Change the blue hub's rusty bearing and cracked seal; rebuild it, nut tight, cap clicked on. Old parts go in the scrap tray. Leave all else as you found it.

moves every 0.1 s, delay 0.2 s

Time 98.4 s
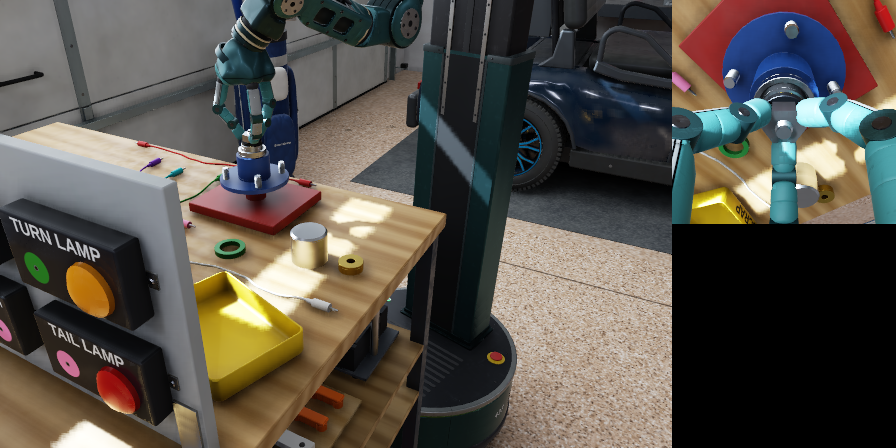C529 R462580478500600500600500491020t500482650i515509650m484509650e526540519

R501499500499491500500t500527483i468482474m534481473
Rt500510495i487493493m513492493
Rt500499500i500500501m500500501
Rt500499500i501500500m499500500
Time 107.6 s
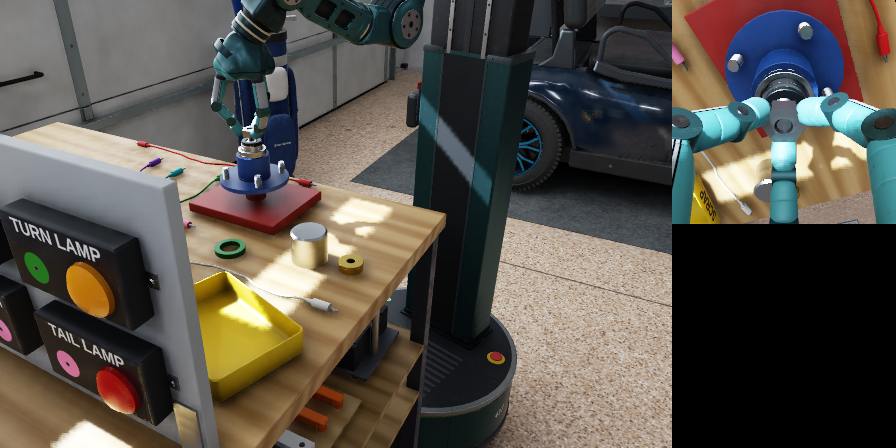C529 R462578478500600500599500512021t500481651i516509651m484509651e527541521

hold
R501491500
R503482500500499500500
R511484498500496500500
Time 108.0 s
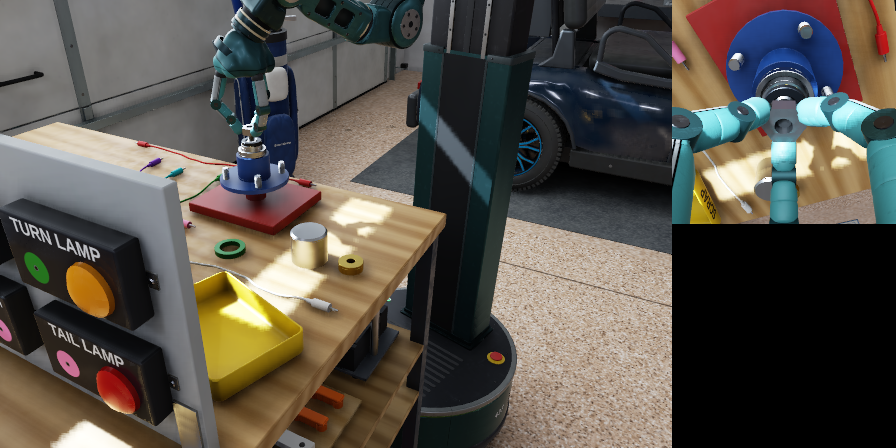C529 R462577478500600500599500512021t500481651i516509651m484509651e527541521

R522493497500493500500
R533506496500489500500
R540516497500486500500
R542524499500485500500
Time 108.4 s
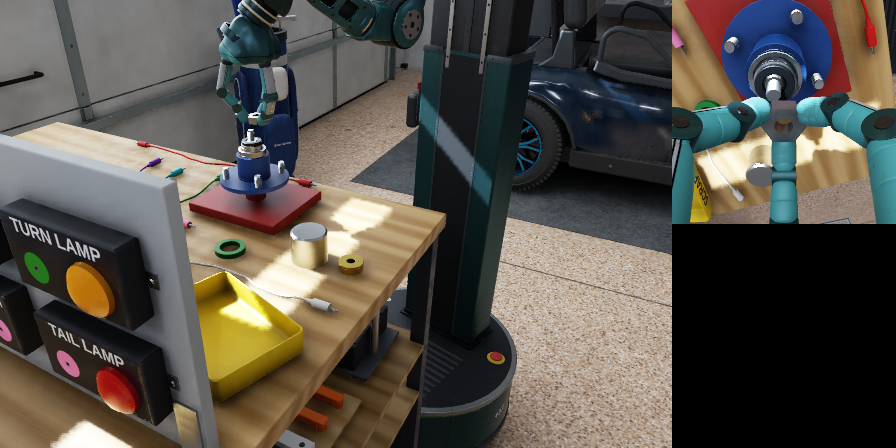C529 R466572477500600500599500517021t500481651i516509651m484509651e528541521

R541529500500485500500
R539532502500485499500
R537533504500486499500
R535535506499487500500
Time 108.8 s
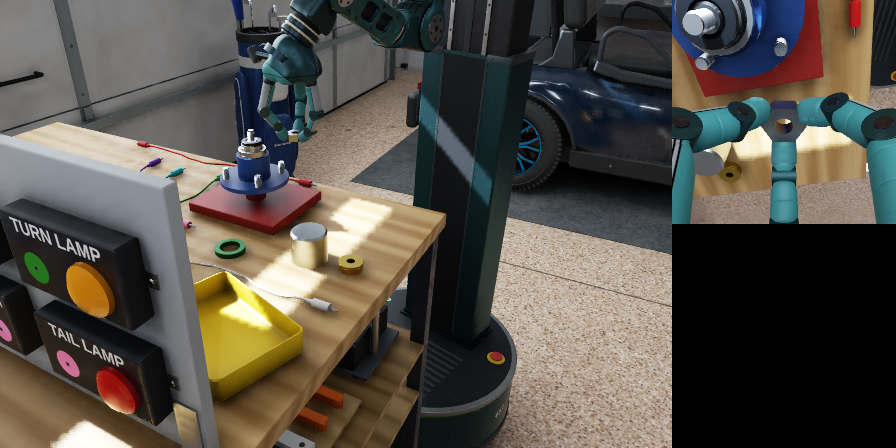C529 R484581476499600500593501537021t500481651i516509651m484509651e540545531

R533538507499488500500
R528539507500489499500
R522538505500491499500
R512532503499495500500
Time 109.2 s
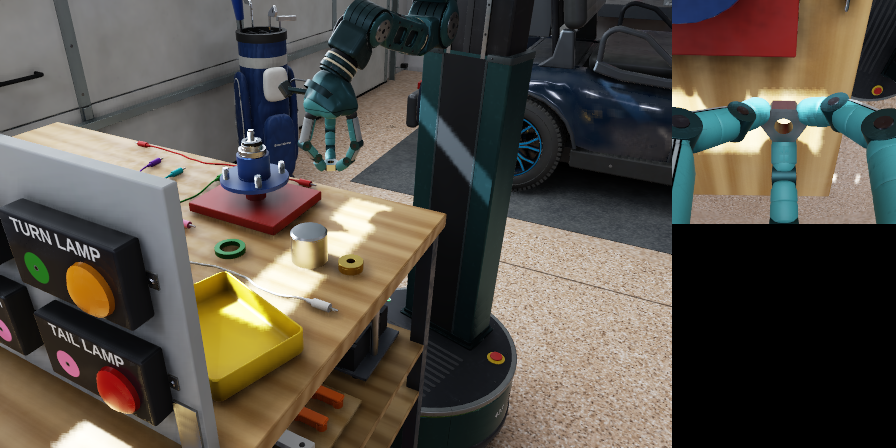C529 R499596479499600500584500555021t500481651i516509651m484509651e550545543

R505526502499498500500
R501518501
R500512500t500513494i484491491m517491490
Rt500504498i494497497m506497497
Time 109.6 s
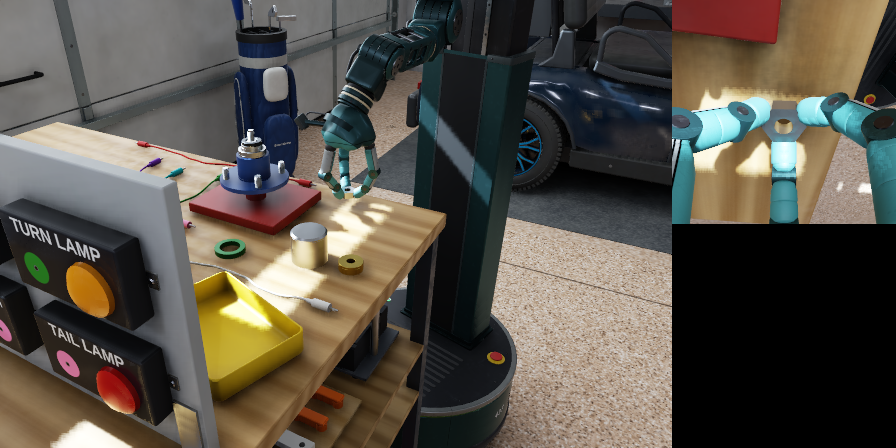C529 R505609480500600500579500562021t500481651i516509651m484509651e552545548

Rt500499500i501500500m499500500
Rt500499500
Rt500498500i501501500m499501500
Rt500498500i501501500m498501500
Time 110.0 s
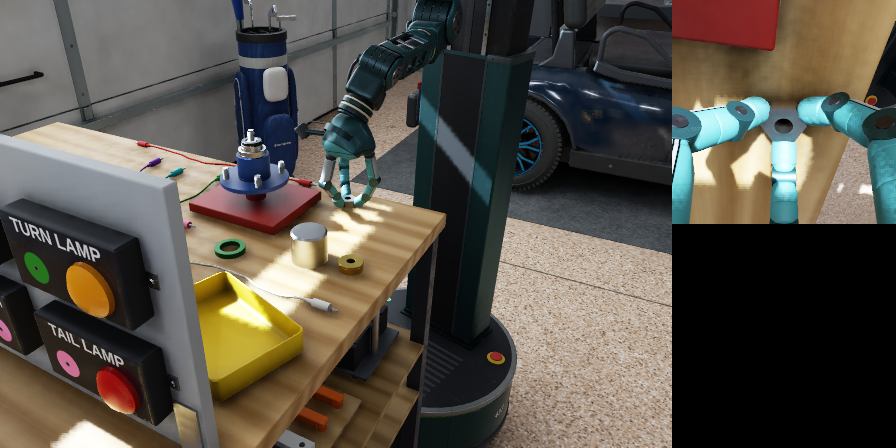C529 R505613480500600500579500562024t500480651i517510651m483510652e552545547

R500499500t500495500i504502500m495503500
Ri505503500m495503500
Rt500496501i504502501
Rm498501501
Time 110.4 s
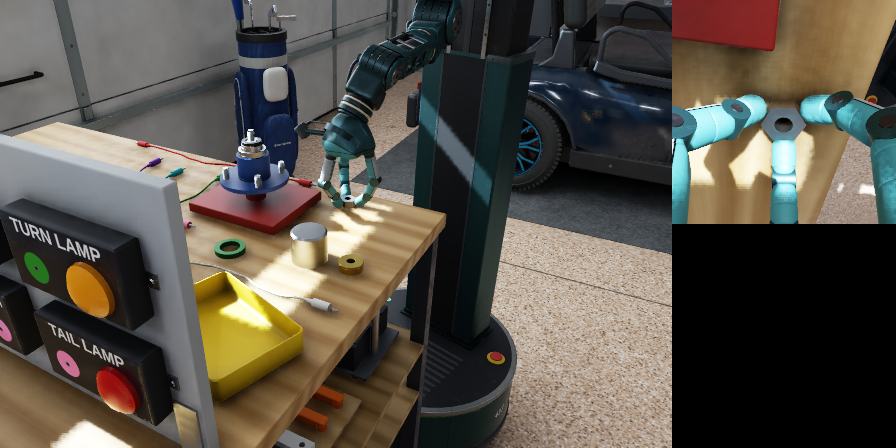C529 R505613480500600500579500562029t500476652i519511651m480511652e552545547

R500493500t500493501i506504501m494503501
R499481500t500488500i510506500m490506500
R496468499500502500500t500486500i513508500m487507500
R492457497500505500500
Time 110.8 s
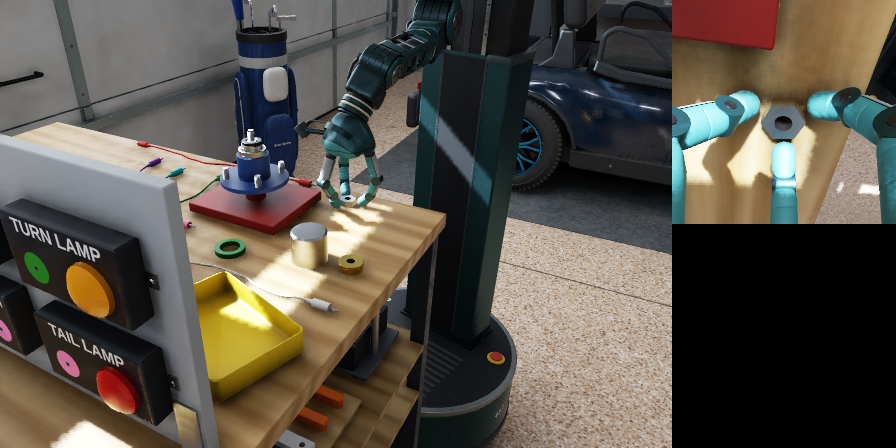C529 R505612480500600500579500562040t500471653i524514652m475514652e552545548

R484452495500509500500
R476454494501513500500
R470458493501516500500
R466463493501518500500
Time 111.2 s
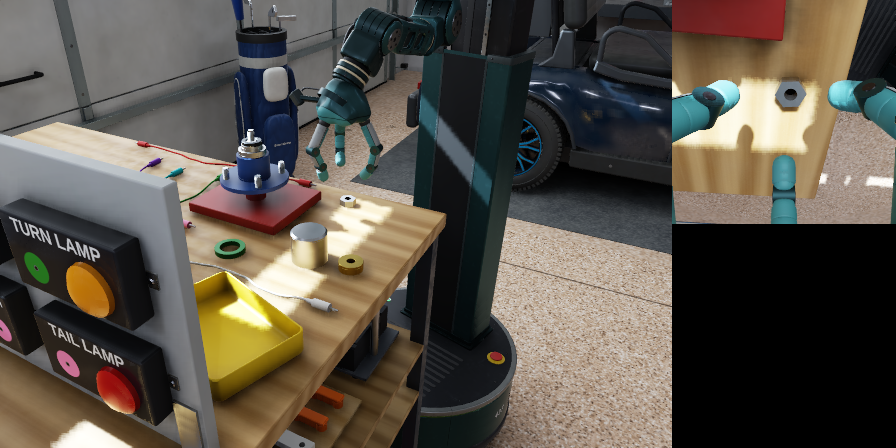C529 R503598479500600499581501558067t500458653i536521652m464521652e551545545

R465469495500519500500
R464474497500519500500
R463477499500519500500
R462481500501519500500
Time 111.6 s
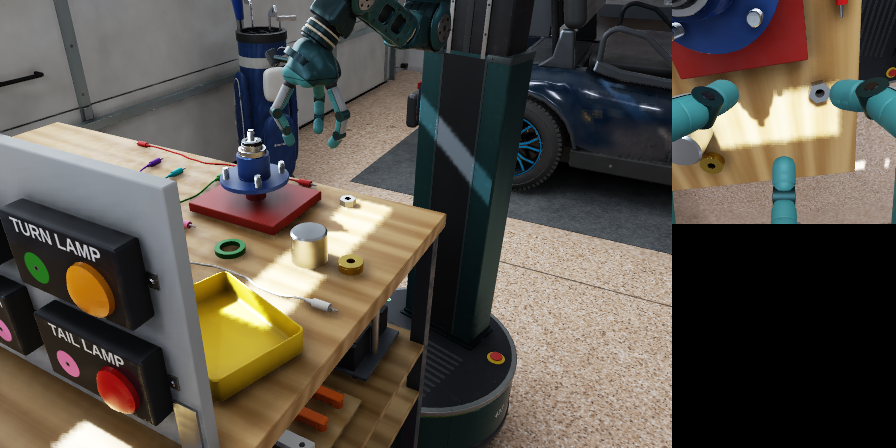C529 R488579477500600500594500533069t500457653i537522652m463521652e542545532

R462485501501519500500
R464489503500518500500
R470496504500515501500
R479503503500510501500
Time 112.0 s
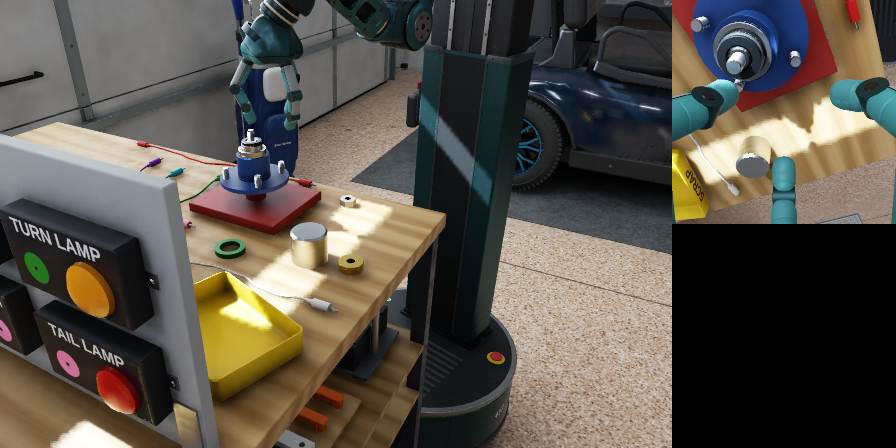C529 R472571477500600500600500506069t500457653i537522652m463521652e530542521

R488505502501506500500
hold
hold
R501501500
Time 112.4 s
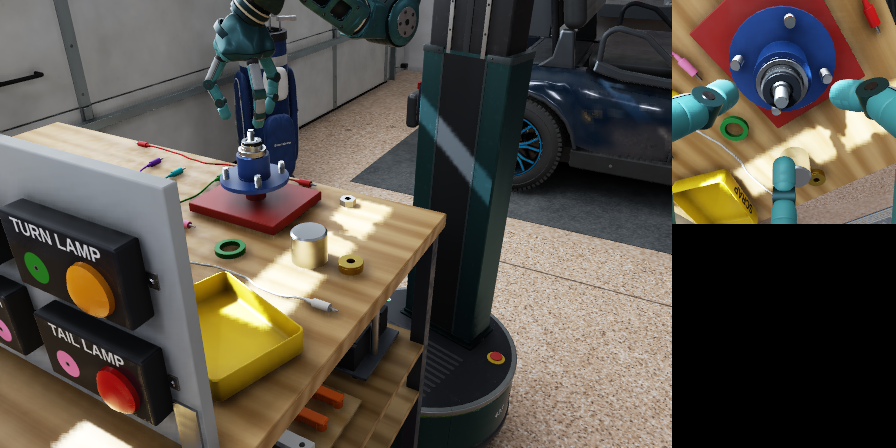C529 R462571478500600500599500489069t500457653i537522652m463521652e524539517

R501509500
R500519501
R500526501
R500528501
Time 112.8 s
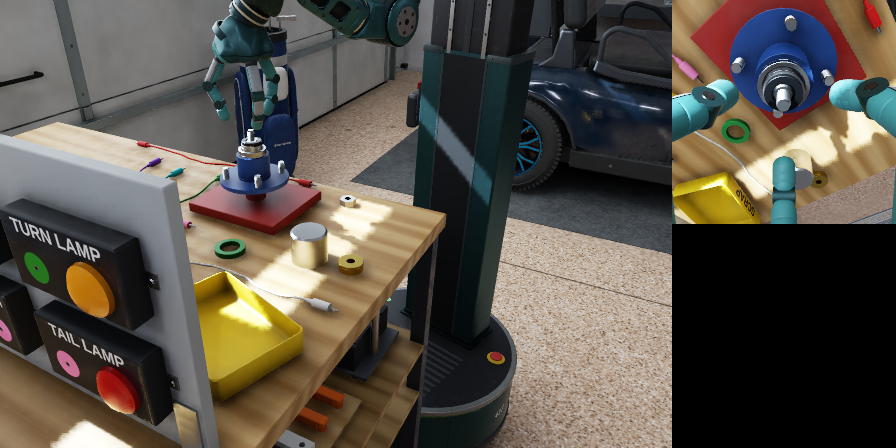C529 R462571478500600500599500489069t500457653i537522652m463521652e524539518

R501529500
R501527500
R500522500
R500516500499500501500t500503500i498499500m502499500
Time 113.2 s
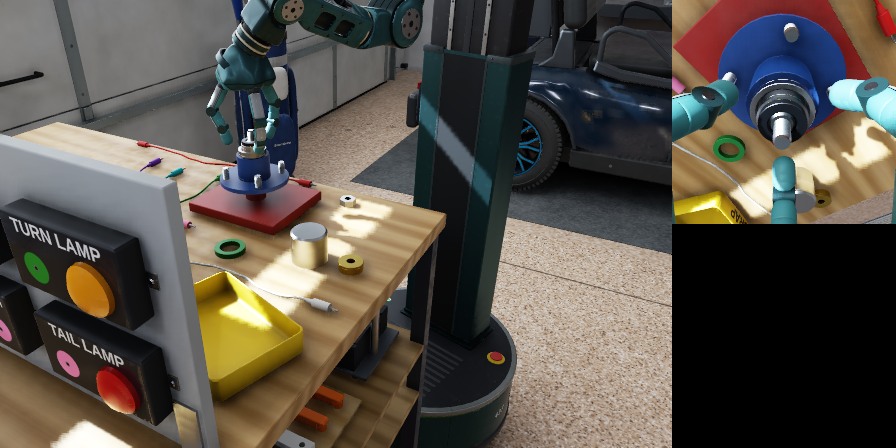C529 R462584478501600501599500489069t500457653i537522652m463521652e527541520

R500508500t500509500i493496500m507496500
R500503500t500502500i499499500m501499500
Rt500514496i483490495m517490495
R500500500t500531487i463478480m537478480
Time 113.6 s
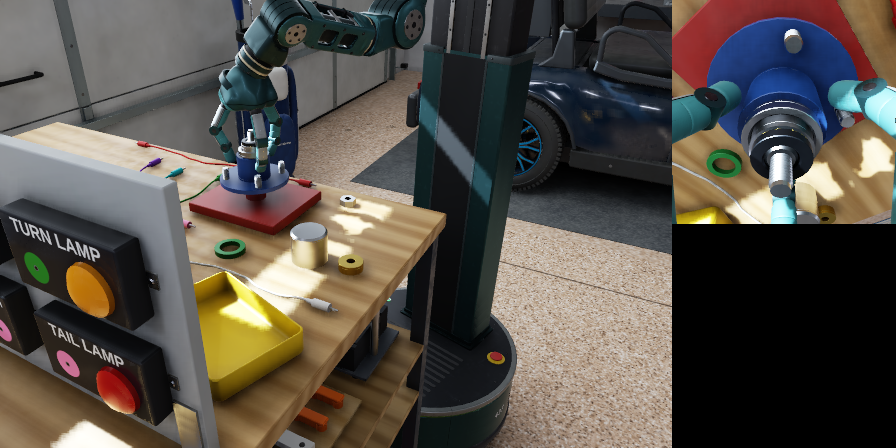C529 R462591478500600500599500489067t500459653i536521652m464521652e528541521

Rt500545474i451471461m550471460
Rt500547470i450471455m552470453
Rt500545472i450471457m551470455
Rt500544473i451472459m550471457
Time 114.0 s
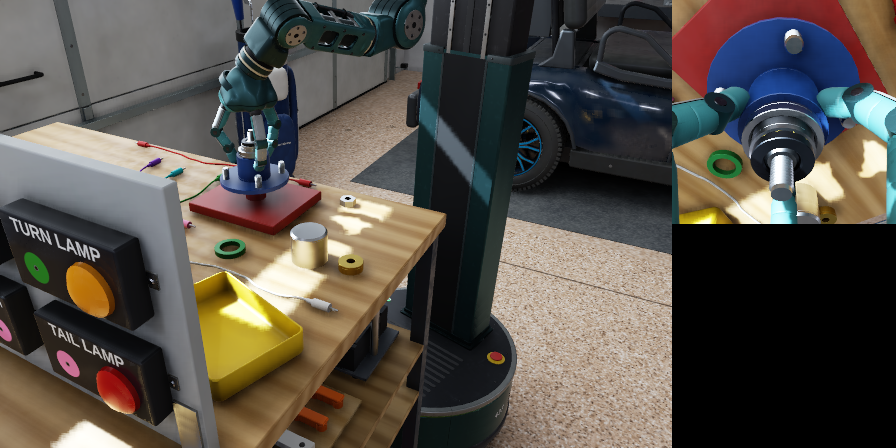C529 R462592478500600500599500489050t500466651i529516651m471517651e528541521

Rt500543474i452472460m550471458
R500498500m549471458
Rt500543475i452473461m549471459
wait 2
R500497500t500542475i453473462m548472460
R501495500
R500490500
R500482500
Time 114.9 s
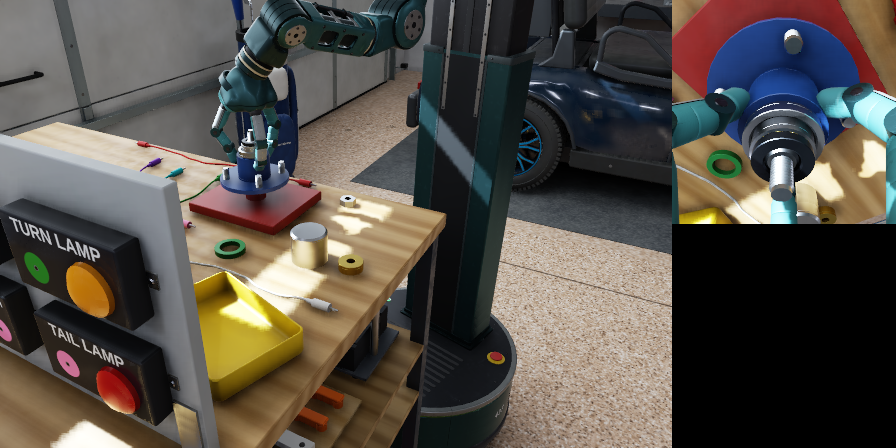C529 R462592478500600500599500489050t500467651i528516651m471517651e528541521

R500470500
R501461501
R501453501
R501454501
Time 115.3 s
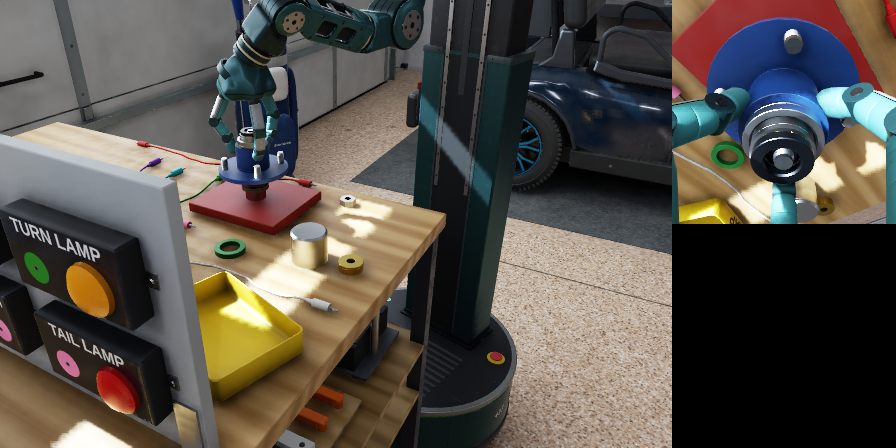C529 R462585478500600500599500489050t500467651i528516651m471517651e528541521

R500457500
R501461500
R503463497500499500500
R509469493500497500500
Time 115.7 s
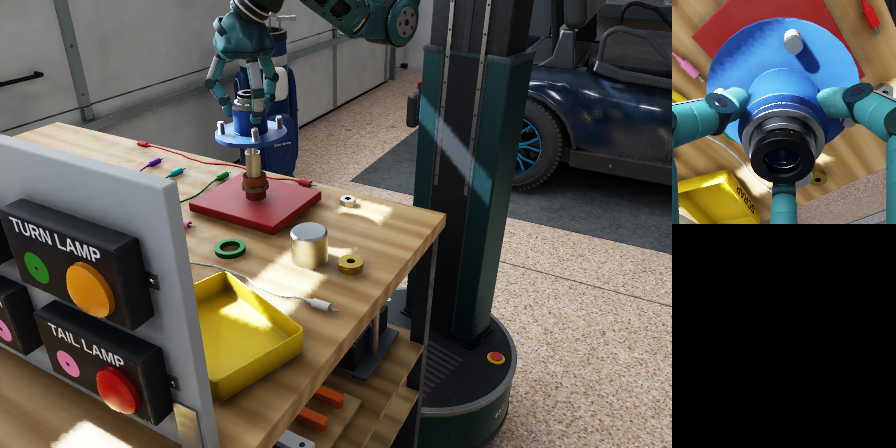C529 R462568478500600500599500489050t500467651i528516651m471517651e524539518

R520480485500493500500
R532491477500489500500
R540502473500487500500
R543510473500487500500
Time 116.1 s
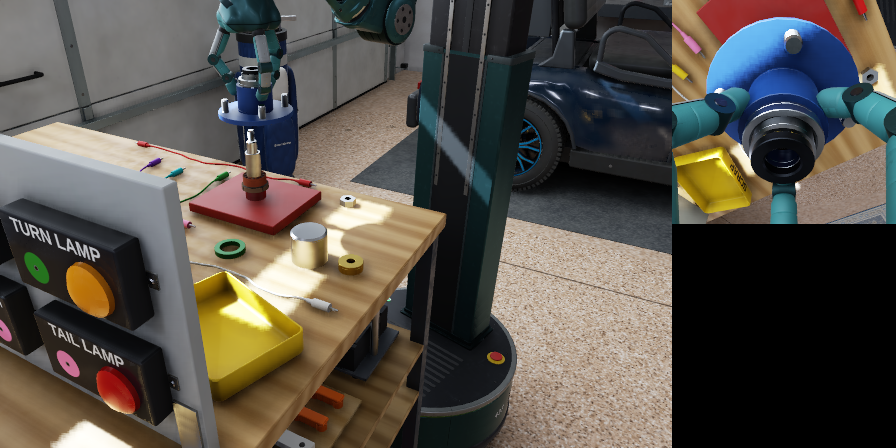C529 R467559474500600500600500496050t500467651i528516651m471517651e523538514

R543516476500487500500
R542520479499487500500
R541524483499487500500
R539528486499488500500
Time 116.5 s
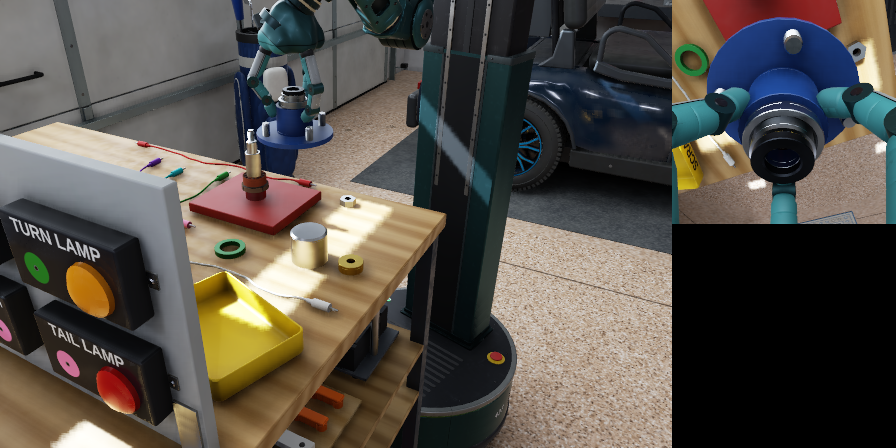C529 R485566462499600501599500515050t500467651i528516651m471517651e531540514

R536532489500489500500
R532535491499490500500
R525539494499492499500
R517540497499495499500
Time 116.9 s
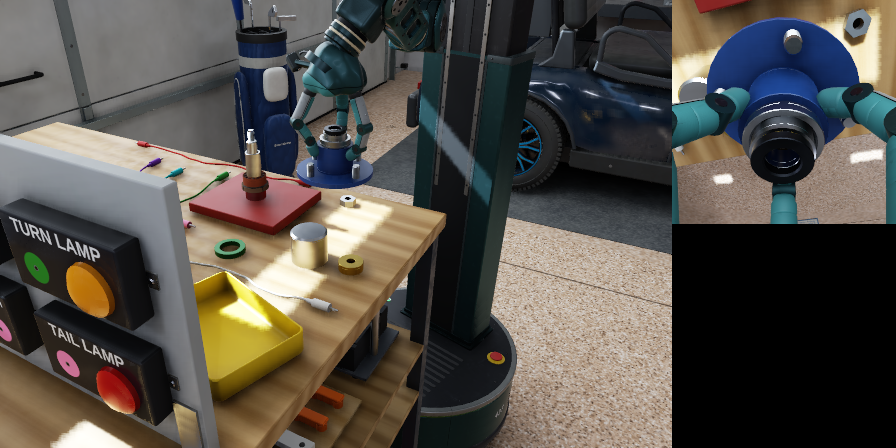C529 R501581456499600501595501532050t500467651i528516651m471517651e540543520

R509533499
R503524501500499500500
R500514501
R500511501t500533484i461478475m540477474
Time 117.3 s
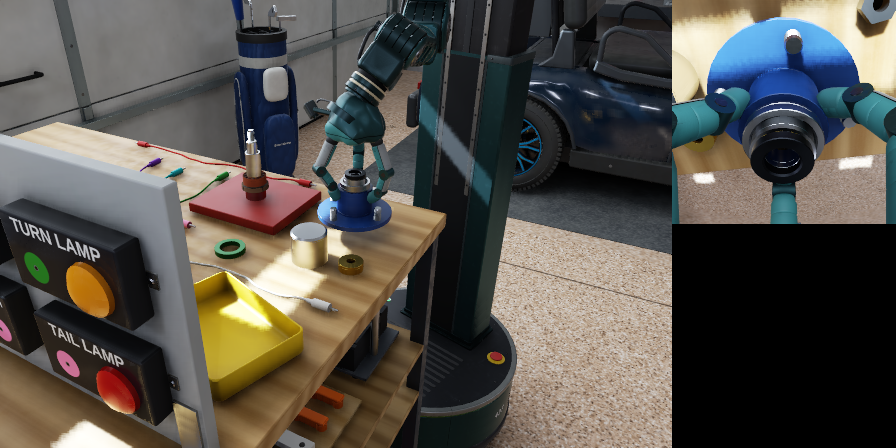C529 R507598454500600500592500538050t500467651i528516651m471517651e543544525

Rt500512496i485491494m516491494
Rt500499500i500500501m500500501
R500499501500500500500t500499500i501500500m499500500
Rt500499500i501501500m499501500
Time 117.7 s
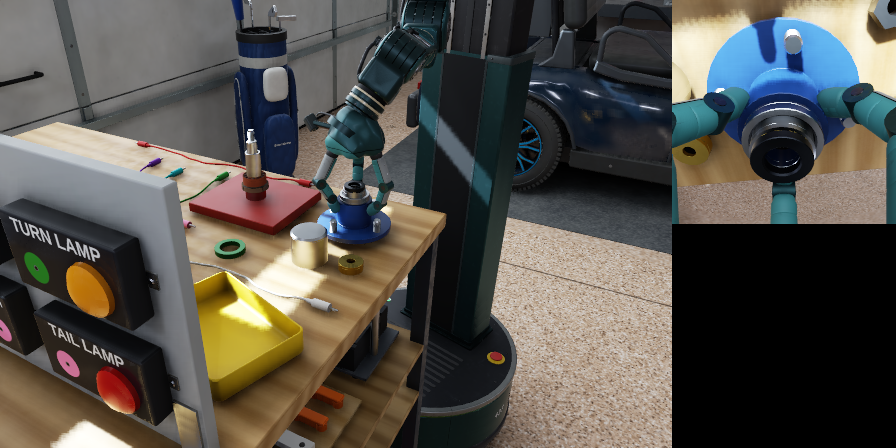C529 R507602454500600500592500539052t500465651i529517651m470517652e543544525

Rt500499499i501500499m499501499
Rt500495500i504503500m496503500
Rt500493500i506504500m494503500
Rt500495501i505503501
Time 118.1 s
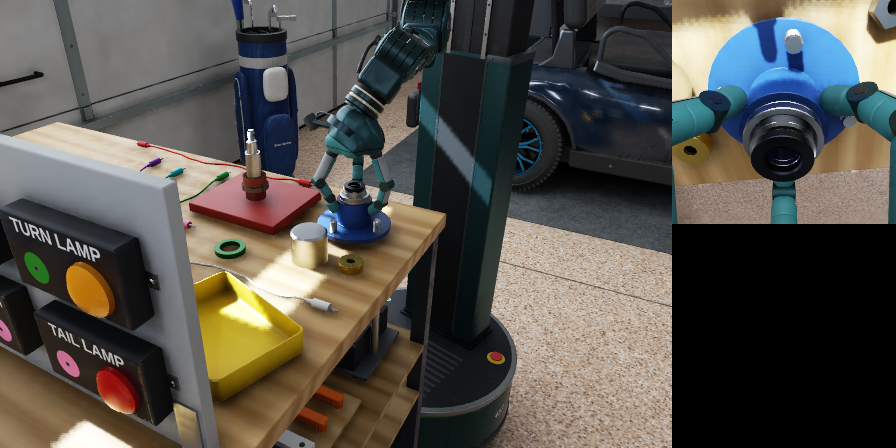C529 R507602454500600500592500539057t500463651i531518651m468519652e543544525

R500501501
R500502501
Rm500500501
hold
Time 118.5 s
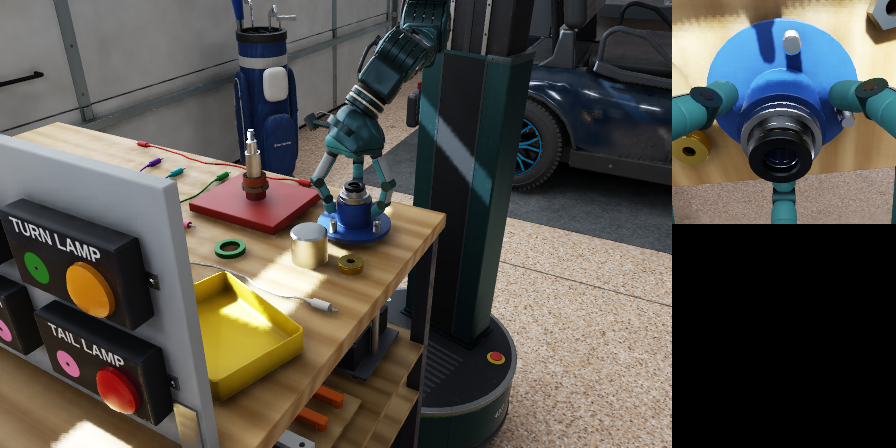C529 R507602454500600500592500539069t500457652i537521652m463522652e543544525

hold
R500489500
R500477500
R500468500
R498467501500501500500t500502501i498499501m503498500
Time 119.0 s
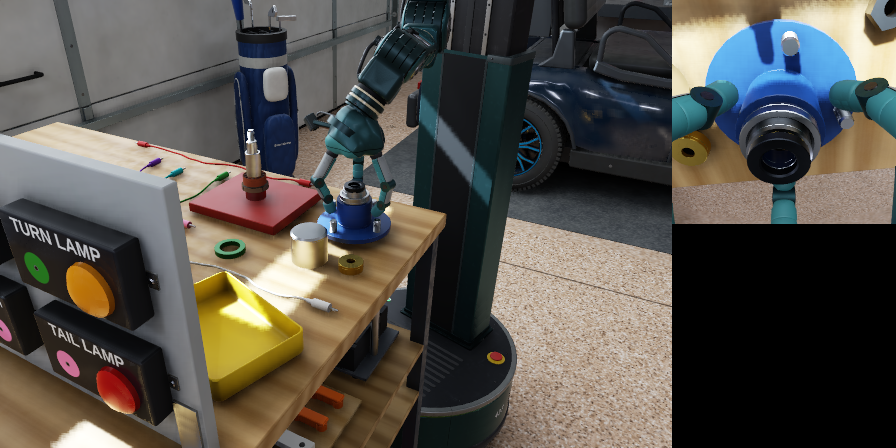C529 R507601455500600500592500539069t500457652i537521652m463522653e543544525

R490470502500503500500t500508501i493496501m508496500
R479475505500506500500t500512500i490494500m511494500
R466479510500510500500t500506500i496497500m504498500
R457481514501513500500t500514496i482490494m517490494
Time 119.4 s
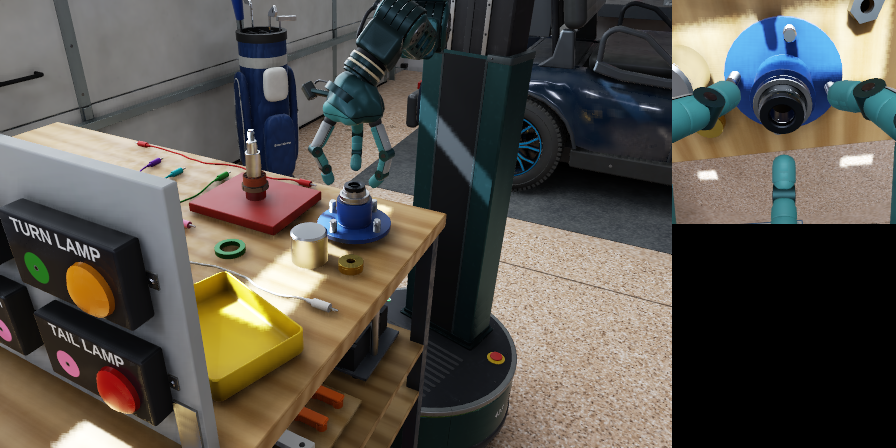C529 R505588455499600499593501537063t500460653i535520653m466520653e542544524

R454482517501515500500t500503500i497499500m503499500
R455484520500515500500t500508498i490494497m510494497
R455485524500514500500t500521491i476486486m524486486
R457486525500514501500t500498501i503502501m497502501
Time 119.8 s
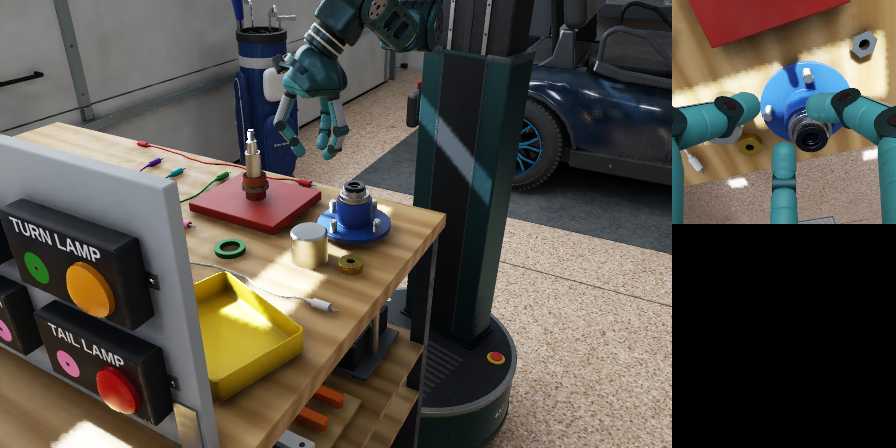C529 R492580460500600500597500523036t500473651i522513651m478513650e537542520

R460488527501514501500
R464490526501512500500
R472492522500509500500
R481495515500507501500
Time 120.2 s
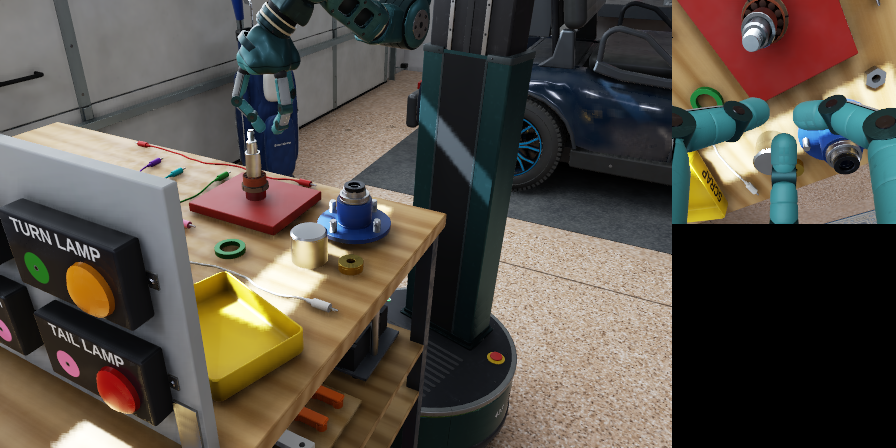C529 R473574470500600499600500502018t500480650i514508648m486508648e529541518

R491497508m499501501
hold
hold
hold
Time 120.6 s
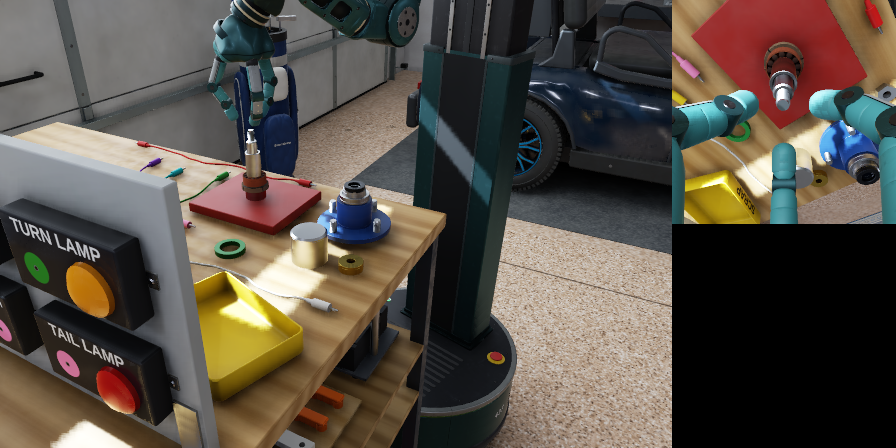C529 R462571478500600499599500489040t500472652i525514652m476514652e524540518

hold
hold
hold
R500500499
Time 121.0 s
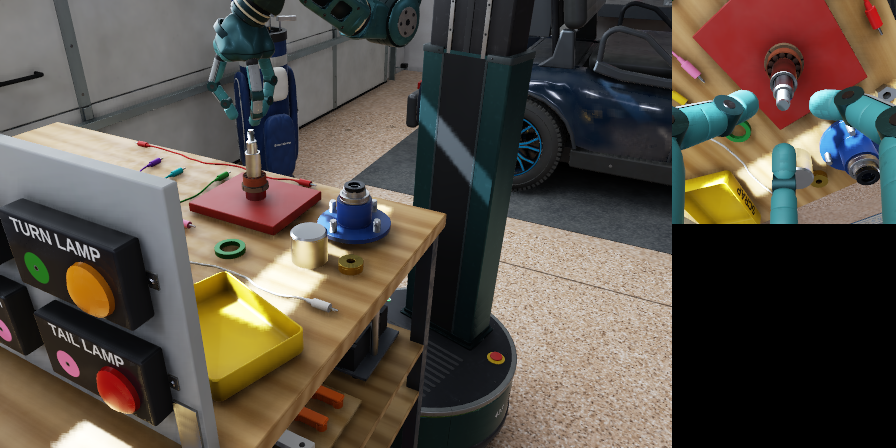C529 R462571478499600500599501489041t500471652i525514652m475514653e524540518

hold
hold
hold
R500509500
R500519500
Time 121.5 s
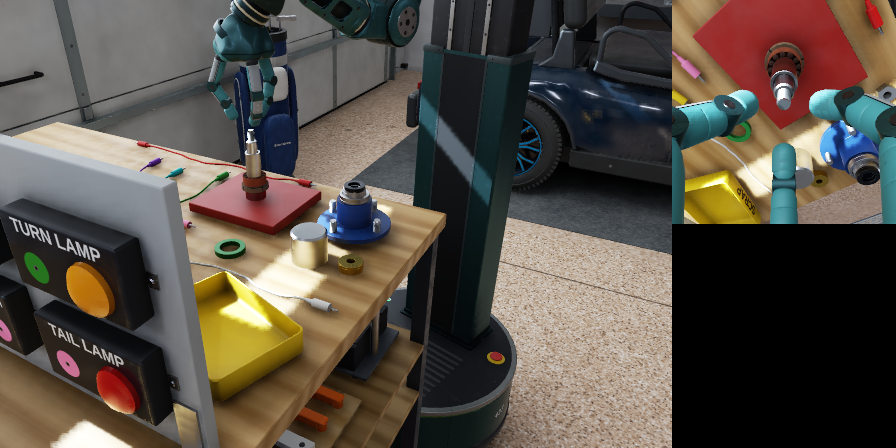C529 R462571478499600500599501489041t500471652i525514652m475514653e524539518

R500526500
R500527500
R500528500
R500526500
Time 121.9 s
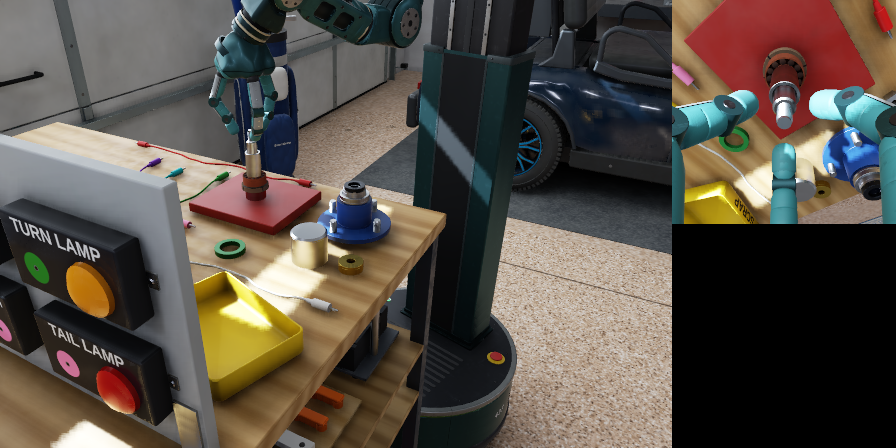C529 R462578478499600500599501489041t500471652i525514652m475514653e526540519

R500521501500500500500
R501515501t500503500i499499501m503498500
R500509500t500508500i494496501m508496500
Rt500508500i492496500
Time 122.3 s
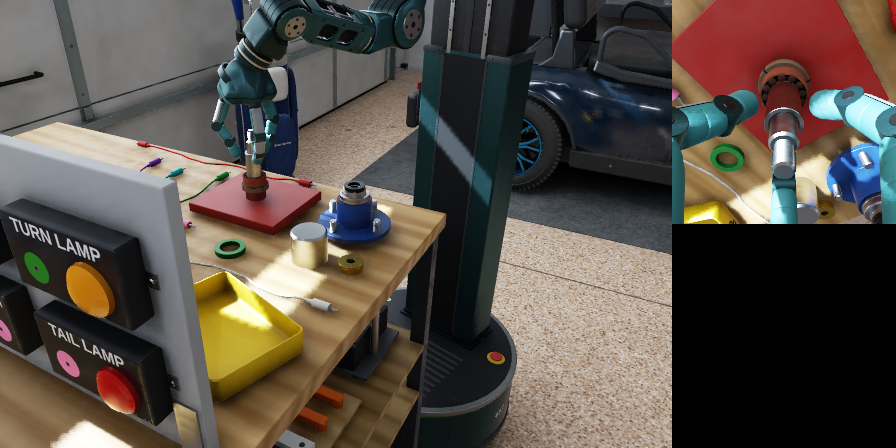C529 R462589478500600500599500489041t500471652i525514652m475514653e527541521

Rt500505498i492496497m508496497
R500500500t500501500i498499500m502499500
Ri499499500m502499500
Rt500508497i490494495m510494495
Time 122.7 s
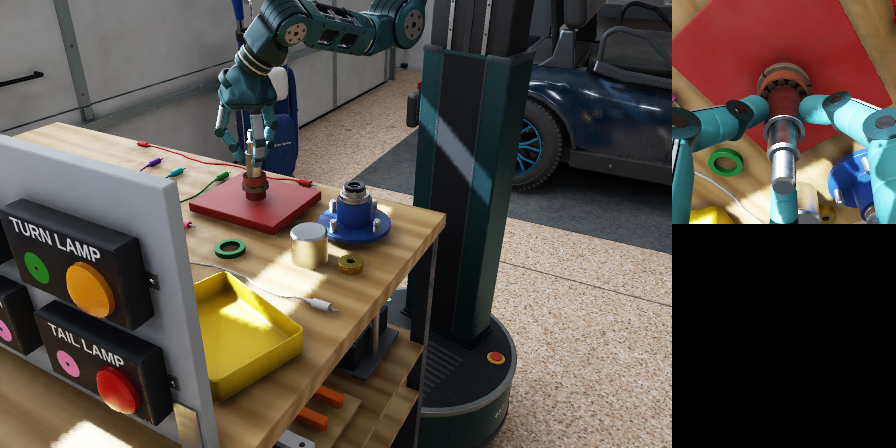C529 R462591478499600500599501489025t500479652i518510652m482510652e528541521

Rt500514493i483490490m517490490
R500499500t500513494i484491491
R500496500i485491492
R500490500
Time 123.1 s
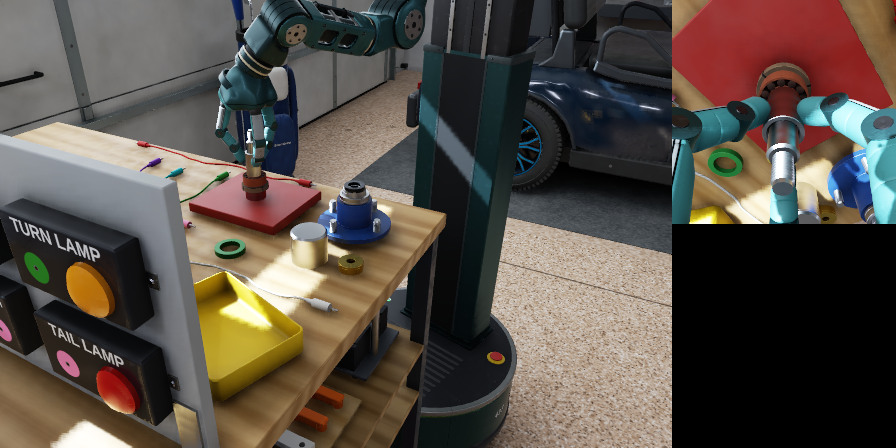C529 R462591478499600500599501489021t500481651i516509651m484509651e528541521

R500483500t500513494m516490491
R500472500i484490491m517490491
R500461500t500514493i482490490m518489489
R500456500t500516493i480488489m520488488
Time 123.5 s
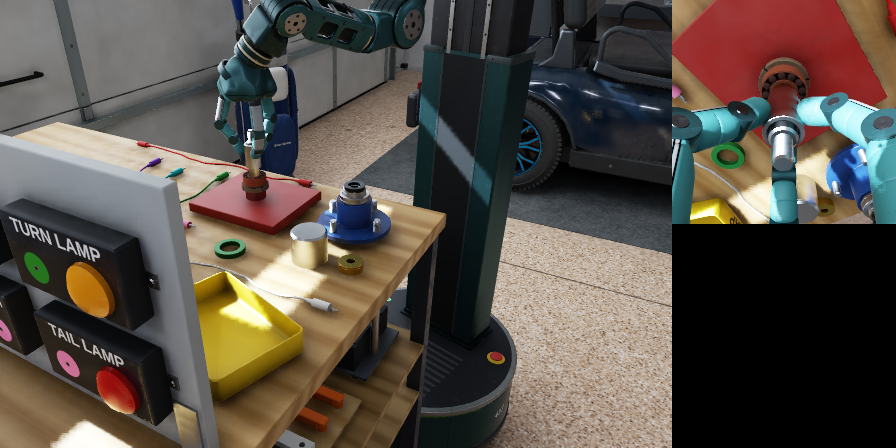C529 R462587478499600500599501489021t500481651i516509651m484509651e528541521

R499458501t500517491i479487487m522487486
R495470506500502499500
R488484512500504499500
R479502521500507500500t500517492
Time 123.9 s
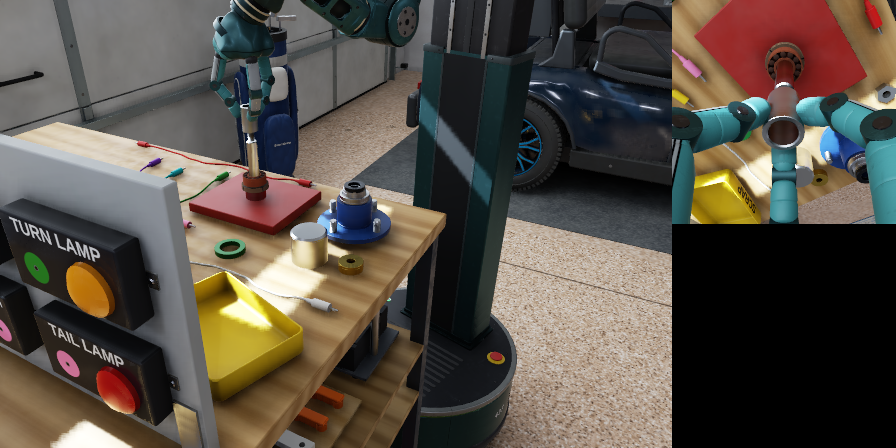C529 R462568478499600500599501489021t500481651i516509651m484509651e524539518

R472515529501510500500
R468524533501511500500
R467528534500511500500
R469532533500511500500
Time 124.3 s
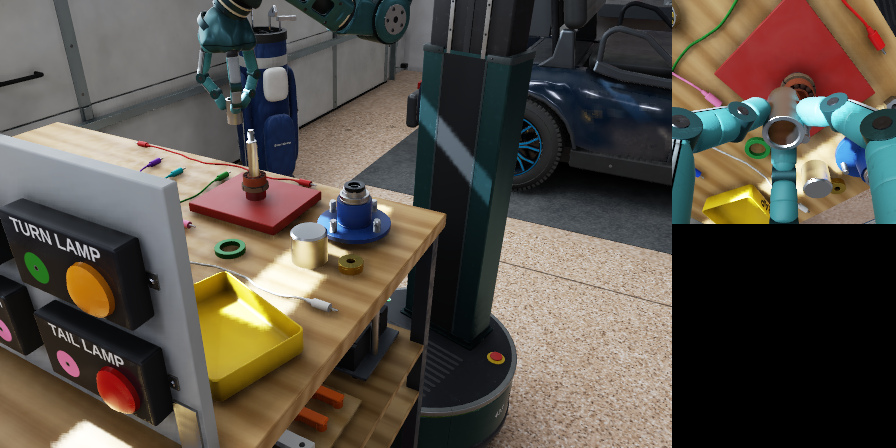C529 R454569487500600500598500479021t500481651i516509651m484509651e520538519

R470534532500511501500
R470535531500511501500
R471536530500510501500
R473537528500509501500
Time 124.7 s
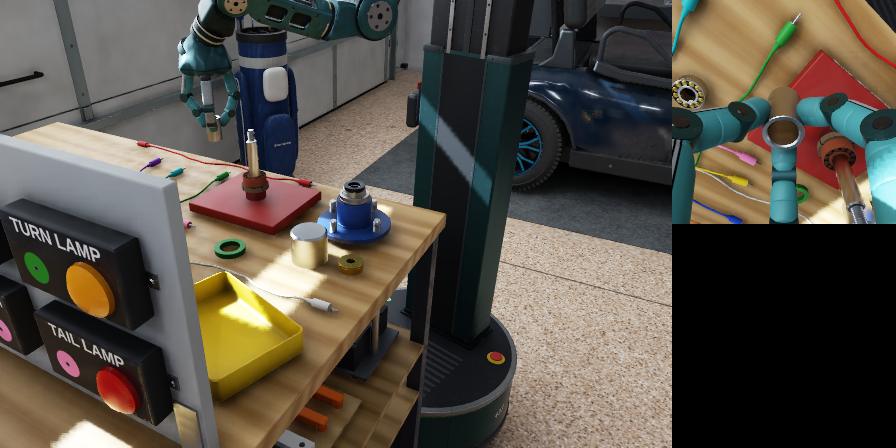C529 R441582501501600500593499464021t500481651i516509651m484509651e515537523

R477537524500508501500
R485533516500505501500
R492527508500503501500
R497519502
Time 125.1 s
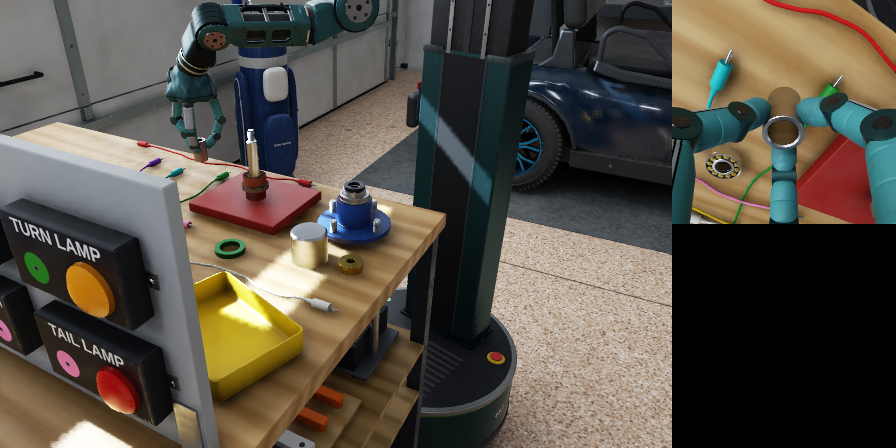C529 R429598513501600500587499451021t500481651i516509651m484509651e507534525

R500513500t500513494i484490491m516490491
Rt500505498i494496497m506496497
Rt500499500i501500500m499500500
Rt500499500
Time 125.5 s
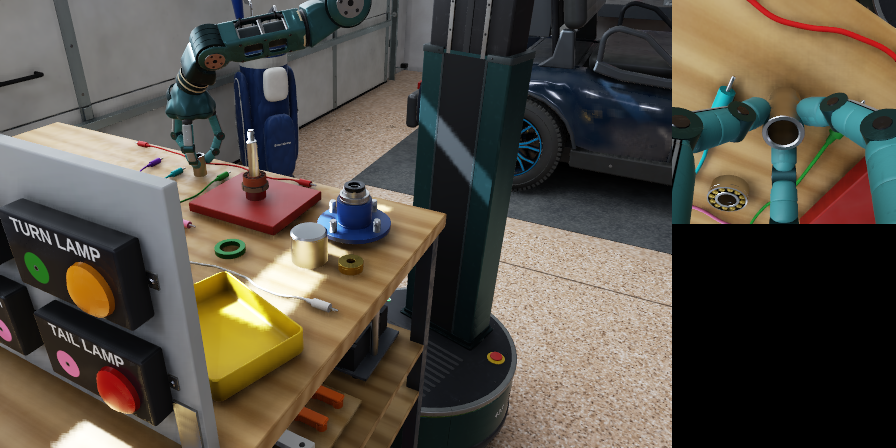C529 R427607515500600500586500449021t500481651i516509651m484509651e503532525

Rt500498500i501501500m499501500
Rt500498500i501501500m499501500
Rt500494500i505503500m495503500
Ri506503500m494503500
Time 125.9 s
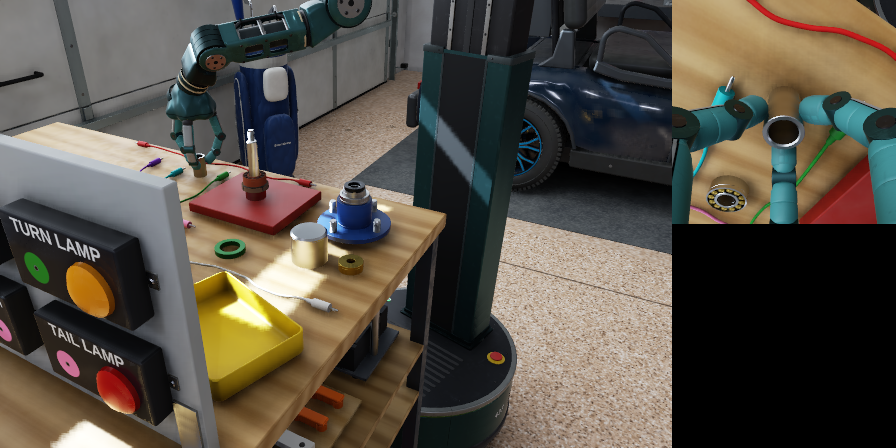C529 R427607515500600500586500449026t500479652i518510652m482510652e503532525

Rt500496500
Rt500498501i503502501
R500493500
R500483500t500499500m499501500
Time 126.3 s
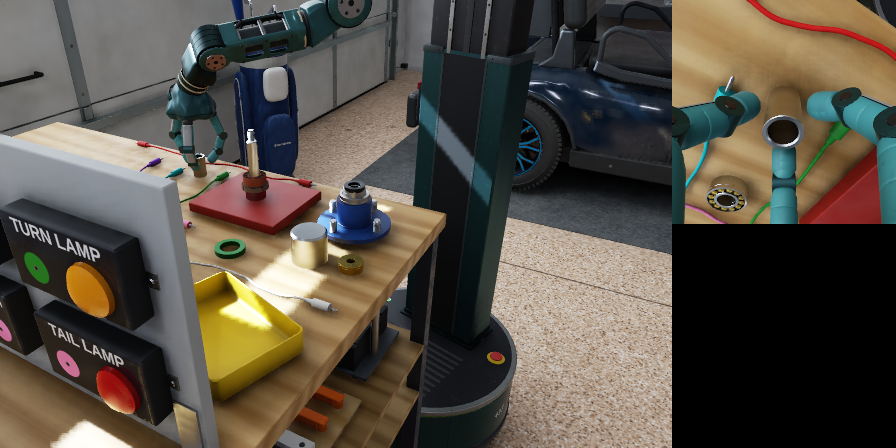C529 R427607515500600500586500449038t500473652i524514652m476514652e503532525

R502476497500499500500t500493500i505503500m494504500
R505474492500498500500t500492500i507504500m493504501
R510474484500496500500m494503500
R516472475500493500500
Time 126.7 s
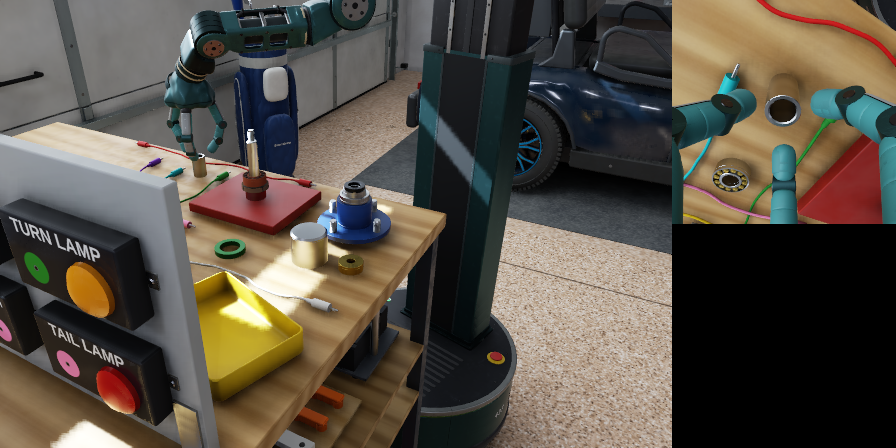C529 R428600514500600500586500450047t500468653i527516653m473516652e505533525

R522471469501491499500
R525472466500491499500
R527473466500490499500
R529474468500490500500
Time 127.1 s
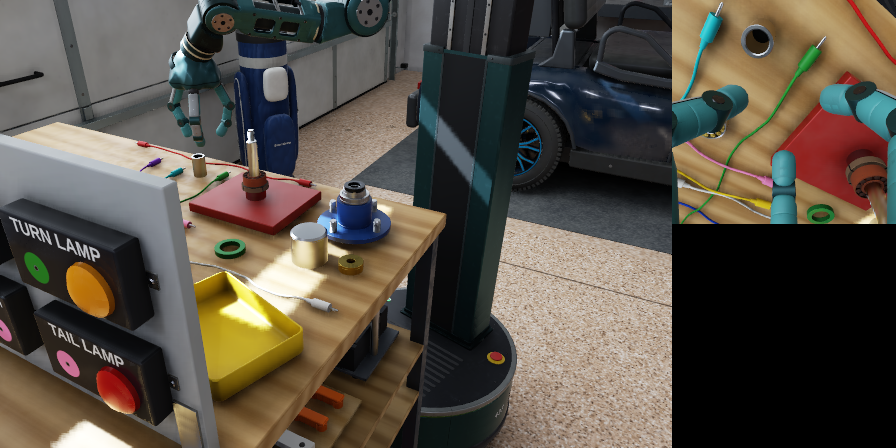C529 R434590505499600500591501457056t500464653i532518653m469518652e511536523

R531475469500490500500
R532477470500489499500
R533479472500489499500
R533483474500489499500
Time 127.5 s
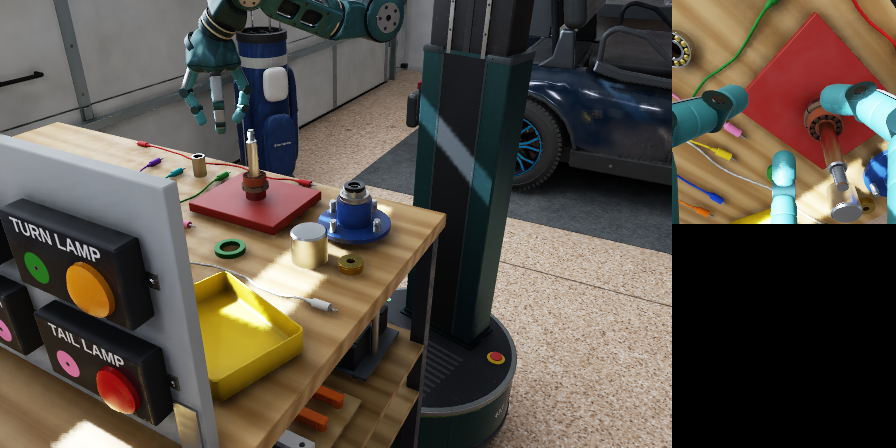C529 R448577489499600500596501473056t500464653i532518653m469518652e517538520

R528490479500491499500
R519498486500494499500
R510502493
R504502497499499500500
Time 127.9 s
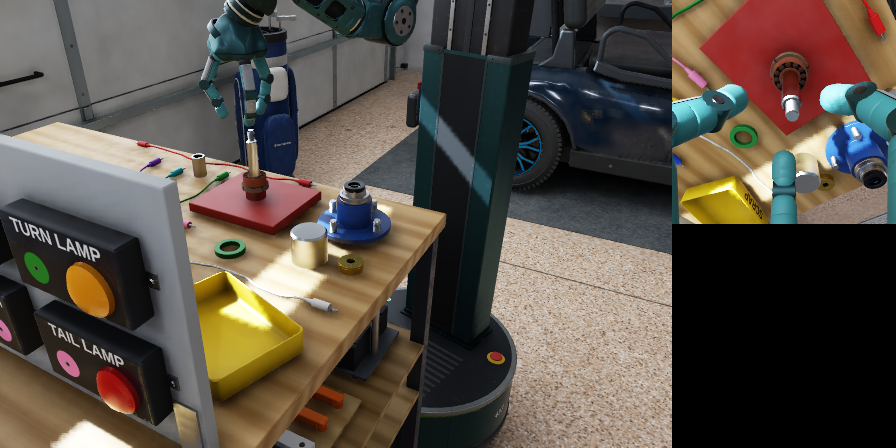C529 R459571480499600500599501486056t500464653i532518653m469518652e523539518

hold
hold
R499501500
R499509500
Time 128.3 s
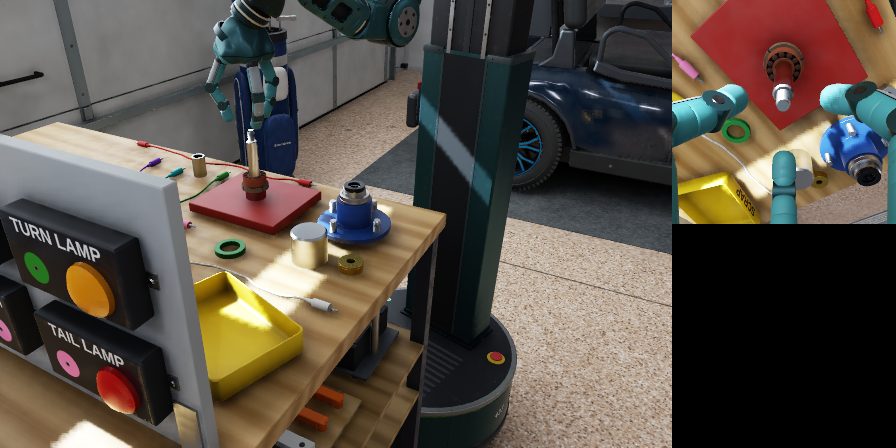C529 R462572478500600500599500489056t500464653i532518653m469518652e525539518

R499518501
R500527501
R500532500
R500534500
